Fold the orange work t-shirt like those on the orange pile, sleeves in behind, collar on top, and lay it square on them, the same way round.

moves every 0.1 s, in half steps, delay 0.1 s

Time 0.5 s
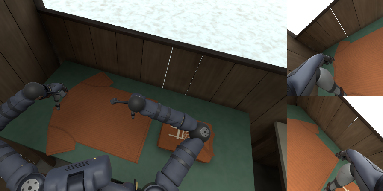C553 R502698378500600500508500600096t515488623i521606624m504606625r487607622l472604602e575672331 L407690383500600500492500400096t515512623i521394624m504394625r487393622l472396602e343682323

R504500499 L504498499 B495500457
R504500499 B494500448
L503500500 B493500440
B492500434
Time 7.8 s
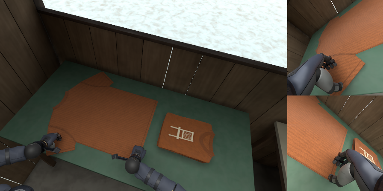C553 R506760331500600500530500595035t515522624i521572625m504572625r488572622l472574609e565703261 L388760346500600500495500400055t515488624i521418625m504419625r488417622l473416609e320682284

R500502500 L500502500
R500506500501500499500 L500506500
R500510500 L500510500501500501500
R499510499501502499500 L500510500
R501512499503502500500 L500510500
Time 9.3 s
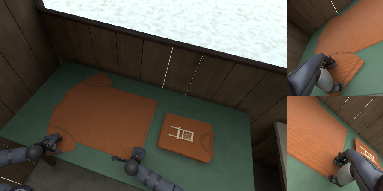C553 R506764331501600503531497595035t515522624i521572625m504572625r488572622l472574609e565706260 L388764346500600501495501400055t515488624i521418625m504419625r488417622l473416609e321683286

R500506500 L499502499
R500506500 L500502497
R500508500 L500502500
L501504501
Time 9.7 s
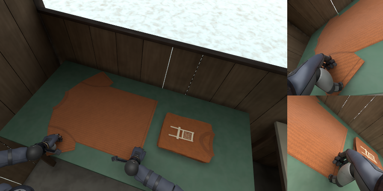C553 R506765331501600503531497595035t515522624i521572625m504572625r488572622l472574609e565706260 L387764346500600501495501400055t515488624i521418625m504419625r488417622l473416609e321683286

hold
hold
L500502500
hold
hold
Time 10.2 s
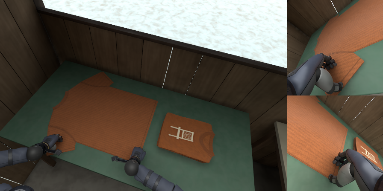C553 R506765331501600503531497595035t515522624i521572625m504572625r488572622l472574609e564706260 L387765346500600501495501400055t515488624i521418625m504418625r488417622l473416609e321683287

Rt500504500i500496500m500496500r500496500l500496500 L501502501t500495500i500504500m500504500r500504500l500503500
R501506501t500505500i500495500m500495500r500495500 L501504504i500505500m500505500r500505500l500504500
R501506504i500495500m500495500r500495500l500495500 L501504507t500495500i500505500m500505500r500505500l500504500
R503506506t500505500i500494500m500495500r500495500l500495500 L500504508t500495500i500505500m500505500r500505500l500504500
R503506506t500505500i500494500m500495500r500495500l500495500 L500504508i500505500m500505500r500505500l500504500
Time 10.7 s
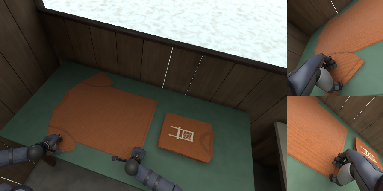C553 R506765332501600503531497595027t514525624i521567626m504567625r488567622l472570609e564706261 L388765347500600501495501400048t515486624i521423625m504423625r488422622l473420609e321683287

R504506507i500494500m500495500r500495500l500494500 L501504507t500496500i500505500m500505500r500505500l500504500
R504508507t500505500i500494500m500495500r500495500l500494500 L501504507t500495500i500505500m500505500r500505500l500504500
R504508507t501505500i500494500m500495500r500495500l500494500 L500504508i500505500m500505500r500505500l500504500
R503506506t501505500i500493500m500495500r500495500l500494500 L500506508t501495500i500505500m500505500r500505500l500504500
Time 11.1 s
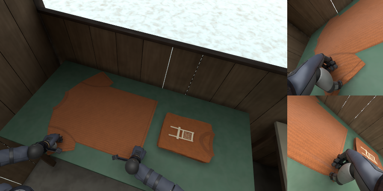C553 R507765333501600503531497595017t514529625i521561626m504561625r488561622l472562609e564706261 L388765348500600501495501400039t514483624i521429625m504429625r488428622l473425609e321683288

R503506506t500506500i500493500m500495500r500494500l500494500 L500506508t501495500i500505500m500505500r500505500l500504500
R504508507t500506500i500493499m500495500r500494500l501494500 L500504508t501495500i500505500m500505500r500505500l500504500
R503508506t500506500i500492499m500495500r500494500l501494500 L500504508t501494500i500505500m500505500r500505500l500505500
R501506504t500506500i500493499m500495500r500494500l500494500 L501504507t500494500i500505500m500505500r500505500l500505500
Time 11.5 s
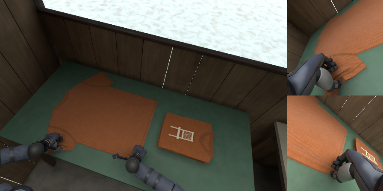C553 R507765335501600503531497595004t515535625i521553626m504555625r488554622l472555610e564706261 L388765350500600501495501400030t515479625i521434625m504435625r488435622l473430609e321684289

Rt500507500m500495500r500494500l500495500 L501506507t500494500i500505500m500505500r500505500l500505500
R503508503t501503499m500494500 L500506508t500494500i500506500m500505500r500505500l500506500
Rt501507498m500499499 L500504508t501493500i500506500m500505500r500505500l500506500
Rt503524492i498488496m500495497 L500504508t501493500i500506500m500505500r500505500l500506500
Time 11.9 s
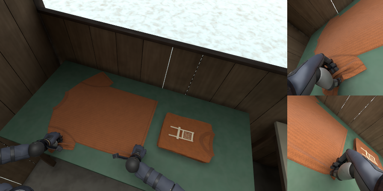C553 R507765335501600503531497595001t514534626i521550625m504550626r487547622l472549610e564706262 L388765351500600501495501400019t514474625i521440626m504440626r488441622l472437609e322684289

Rt505541481i497481490m501491494 L500506508t500493500i500506500m500505500r500505500l500506500
Rt508550471i497474486m501487493 L501506507t500493500i500506500m500505500r500505500l500506500
R503506500i497472485 L500504506t500493499i500507499m500505499r500506500l500506500
Lt500493499i500507498m500506499r500506500l500506500
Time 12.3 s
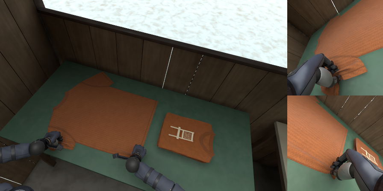C553 R507765335501600503531497595000t514538625i522551626m506551626r488547622l472549610e564706262 L388765352500600501495501400005t514467625i521447626m504446626r488447622l472445610e322684290

Lt500493500m500505500r500505500l500506500
R500508500 L500506500t500498500m500505500
L500506500t501488496i499506498m500503498
L500506500t504470487i498516493m501509495
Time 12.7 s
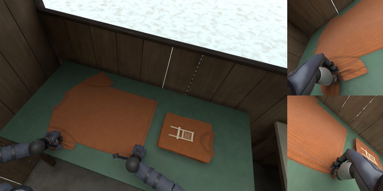C553 R507765335501600503531497595000t515538625i522551626m506551626r488547622l472549610e564706261 L388765353500600502495502400001t514466626i521450625m504450626r488453622l472451610e322684290

Lt506456476i497524488m501512492
Lt507453472i497526486m501514492
hold
hold
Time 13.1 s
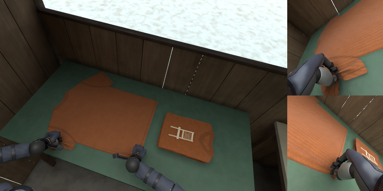C553 R507765335501600503531497595000t515538625i522551626m506551626r488547622l472549610e564706262 L388765352500600501495501400000t515465625i521451625m505449626r488453622l472451610e322685290

hold
R501504501 L501498504
R503502503 L502490509
R503498506 L504482513499502501500
R503492506 L505476514499504501500
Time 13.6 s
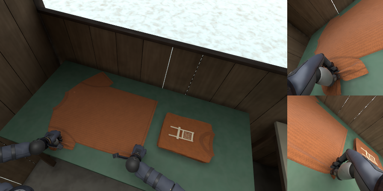C553 R507765335501600503531497595000t515538625i522551626m506551626r488547622l472549610e564706262 L388764353500600501495501400000t515464625i521450625m504451625r488453622l472451610e322685290

R503488506 L506472516
R504486507499500501500 L506470519500504500500
R504486510 L506468521500506500500
R504486510 L507466526500506500500
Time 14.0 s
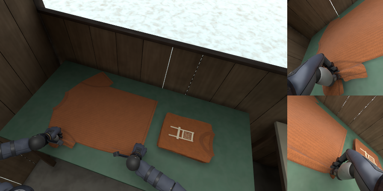C553 R508763337501600502531498595000t515538625i522551626m506551626r488547622l472549610e564705262 L389758357500600500492500400000t515464625i521450625m504451625r488453622l472451610e322685291

R504486510 L509464527500504500500
R504484513499500501500 L510462529500504500500
R504484513 L510460532500506500500
R505484514 L510462534500506500500
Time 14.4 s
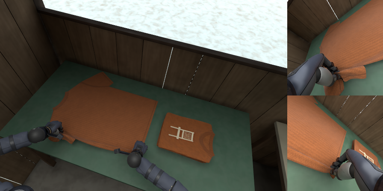C553 R509760339500600501531499595000t515538625i522551626m506551626r488547622l472549610e563703263 L391750363500600500488500401000t515464625i521450625m504451625r488453622l472451610e323685293

R505486514497500500500 L511464536500506500500
R505486514 L513466537500506500500
R506486516 L511472539500506500500
R506486519 L514476539500506500500
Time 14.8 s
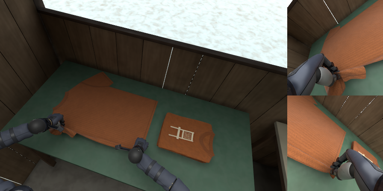C553 R510756342500600500531500595000t515538625i522551626m506551626r488547622l472549610e563700264 L393742370500600500484500401000t515463625i521450625m504451625r488453622l472451610e325687298

R506488519 L513478537500506500500
R505490517 L513480537500506500500
R506492519 L511484536
R506492519 L511486533501504501500
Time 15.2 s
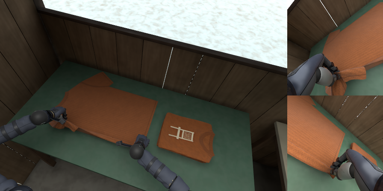C553 R511754346500600500531500595000t515538625i522551626m506551626r488547622l472549610e562699266 L396738379500600500479500402000t515463624i521450625m504451625r488453622l472451610e328689304

R506494516 L509488530501506501500
R505494514 L509490527501506499500
R505496512 L508494523
R502496509 L505496517500502500500
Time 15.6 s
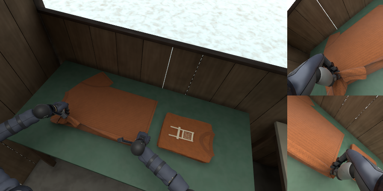C553 R512752350500600500531500595000t515538625i522551626m506551626r488547622l472549610e560698267 L399735386500600500476500403000t515463624i521450625m504451625r488453622l472451610e331691309

R503498506 L502498509
L501498501
hold
hold
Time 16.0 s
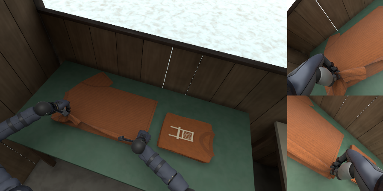C553 R513752351500600500531500595000t515538625i522551626m506551626r488547622l472549610e560698268 L399735388500600500475500403000t515463624i521450625m504451625r488453622l472451610e332691311

L500500500
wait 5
R500500503 L501500507500502500500
R501500507 L505500514500504500500
R504500510 L509502522500506500500
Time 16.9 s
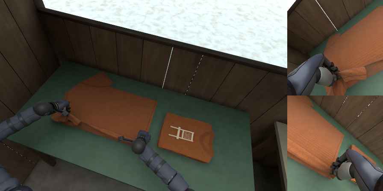C553 R513752352500600500531500595000t515538625i522551626m506551626r488547622l472549610e560698268 L399735389500600500474500403000t515463624i521450625m504451625r488453622l472451610e333691312

R505500512 L510502526500506500500
R504500513 L507504529500506500500
R504502513 L510504532501506499500
R505502514 L511508533501506499500
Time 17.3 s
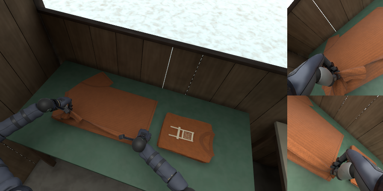C553 R514752354500600500531500595000t515538625i522551626m506551626r488547622l472549610e559698269 L401735395500600500470500405000t515463624i521450625m504451625r488453622l472451610e336693316

R505504514500498500500 L513510534500508500500
R505504517 L513512537500508500500e523504525
R505504517 L511514539500508500500e523502525
R506506516 L513518537500508500500t507455473
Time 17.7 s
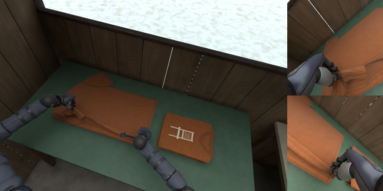C553 R515753357500600500530500595000t515538625i522551626m506551626r488547622l472549610e558698270 L404737402500600500465500406000t515463624i521450625m504451625r488453622l472451610e340694320

R505510514 L513524537503508500500
R505512514 L511530536503508500500
R504514513 L510534534500508500500
R505514512 L510536532500506500500
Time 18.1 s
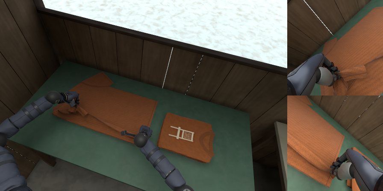C553 R516755361500600500530500595000t515538625i522551626m506551626r488547622l472549610e556699272 L406743410500600500459500409000t515463624i521450626m504451625r488453622l472451610e345696326

R504516510 L510536529500504500500
R502516509 L508536523500504500500
R501514507 L508534520500504500500
R503512506 L505532517501504501500
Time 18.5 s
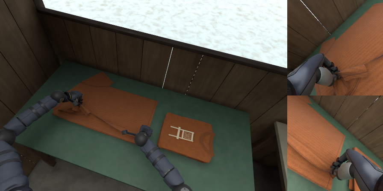C553 R517758363500600500530500595000t515538625i522551626m506551626r488547622l472549610e554701273 L409751416500600500456500410000t515463624i521450626m504451625r488453622l472451610e351700330

R501512504 L504532516
R503512503 L504530513501502499500
R503510503 L504524510501502499500
R501508501 L504520507
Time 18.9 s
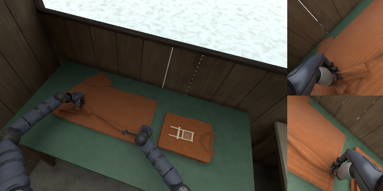C553 R517761364500600500530500595000t515538625i522551626m506551626r488547622l472549610e554702273 L410758420500600500454500411000t515463624i521450626m504451625r488453622l472451610e355703332

R500508500 L503518506
L500510503
hold
R500500500
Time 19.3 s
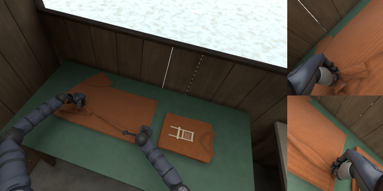C553 R517762365500600500530500595000t515538625i522551626m506551626r488547622l472549610e553703273 L410761421500600500453500412000t515463624i521450626m504451625r488453622l472451610e356704333

hold
Ri496473486 L500500500t506456475m501512493l500499500
R501500501t505534483i498483492m498495496r499506501l498506501 L501500501t504469485i498514493m500503497r499493501l499494501
R501500504t501506496i499506500m499511499r499518502l498515501 L503500506t501498497i500491500m500487500r499479502l498481501
R503500506t501484500i500519500m498516500r499526501l500521500 L504502507t500520500i500475500m500475501r499469501l500474500
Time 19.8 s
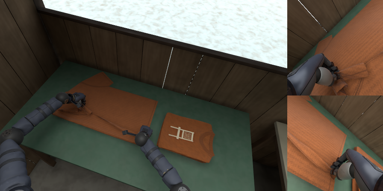C553 R517762365500600500530500595000t514538625i520552626m505552625r487550622l471552610e553703273 L410761422500600500453501412000t515462624i522449626m503450625r487449622l471448610e357704333

R503500506t502480500i502520500m499520500r500518499l501517499 L504502507t500525501i499474499m501479500r500480499
R503500506t501478500i501518498m499515500r501510498l501509499 L504500504t500523501i499479499m501483500r501491498l501489499
R500500506t500491499i500507499m500507500l501507499 L503500506t500509500i499492499r501496498l501493499
R500500506t500499500r501502499 L503500506499502501500i500499500
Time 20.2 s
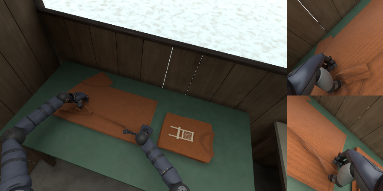C553 R518763366500600500530500595038t516520624i521573625m504573625r487572622l472571610e553703274 L411762423500600500453500412046t515484624i521422625m504425625r487425622l471424610e358705334

R501500504 L503500506
R501500504i500499500r500501500 L504500504500500500500t500499500r500499500
R501500504 L503500506m499500500
R501500504 L503500506
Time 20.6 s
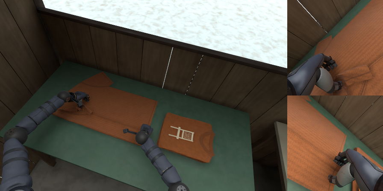C553 R518763367500600500530500595038t516520625i521574625m504573625r488574621l472576609e552703275 L412762424500600500453500412047t515485624i521422625m505422625r487422621l472420609e360705335

R503500506 L503500506
R503500506500502500500 L503502506
R504500504 L505502506
R501500504 L505500506
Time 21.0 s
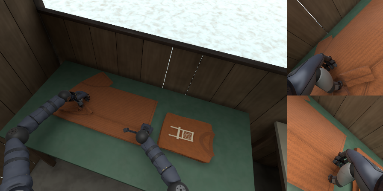C553 R518763369500600500531500595038t516521625i521573625m504573625r487574622l472576609e551703275 L412762426500600500453500412047t515484624i521422625m504422625r487422621l472420609e362705335

R501500504 L503500506
R501500504 L501500504
R501500504 L504500504
L503500503
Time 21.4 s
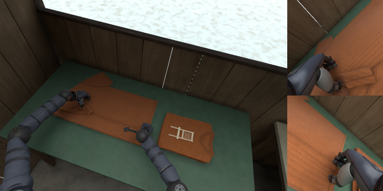C553 R519763370500600500531500595038t516521625i521573625m504573625r487574622l472576609e550703276 L413762427500600500453500412047t515484624i521422625m504422625r487422621l472420609e363706336

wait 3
L500500500
hold
R500498500 L500502503501498499500
R500496500 L500502503503496497500
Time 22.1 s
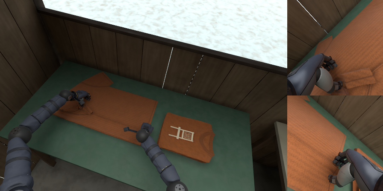C553 R519763370500600500531500595038t516521625i521573625m504573625r487574622l472576609e550703276 L413763427500600500453500412047t515484624i521422625m504422625r487422621l472420609e364706336

R500496500 L500502503
R500496500 L498500504504498499500
R501496499 L500500506504498499500
R501494499 L500500506504496499500
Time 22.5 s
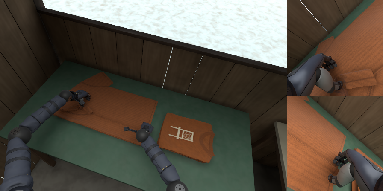C553 R519762370500600500531500595038t516521625i521573625m504573625r487574622l472576609e550703276 L413763428501600503455503411047t515484624i521422625m504422625r487422621l472420609e364706336

R500494500 L501500507506496497500
R500494500 L500500508506496497500
R500494500 L500500511506496497500
R500492500 L501500513506496497500
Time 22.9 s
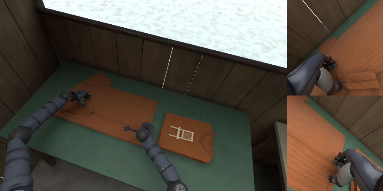C553 R519761370500600500531500595038t516521625i521573625m504573625r487574622l472576609e550702276 L413763430503600506458507410047t515484624i521422625m504422625r487422621l472420609e363707336

R500492500 L501500516507494496500
R500490500 L501498518509494495500
R501488501 L499498520510494496500e504498502
R501488501 L499496523509494498500e510496505
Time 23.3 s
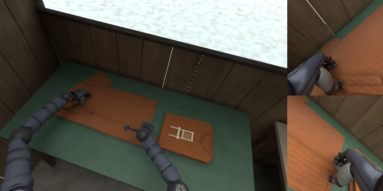C553 R519759370500600500531500595038t516521625i521573625m504573625r487574622l472576609e551702276 L413763434506599512462513409047t515484624i521422625m504422625r487422621l472420609e364708336

R500488500 L500496524509494498500
R500488500 L502498523510494496500
R501486501 L502498523510494496500
R500486500 L500498524510492496500
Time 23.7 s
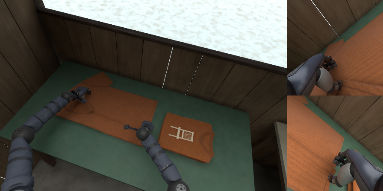C553 R519756370500600500531500595038t516521625i521573625m504573625r487574622l472576609e551700276 L414762440508598519466521408047t515484624i521422625m504422625r487422621l472420609e366708337

R500486500 L502500526509492498500
R501484501 L505500526510492499500
R501482501 L505498523509492498500
R500480503 L502498520509494498500
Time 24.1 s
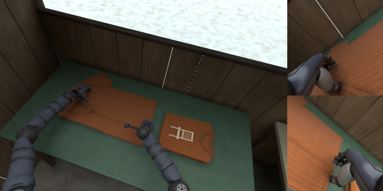C553 R519752370500600500531500595038t516521625i521573625m504573625r487574622l472576609e551698276 L414762446508596527473528408047t515484624i521422625m504422625r487422621l472420609e371709339

R500480503 L501494513
R500480503 L501490507503498500500
R503480503 L503480503499498501500
R503478503 L506470500496498501500
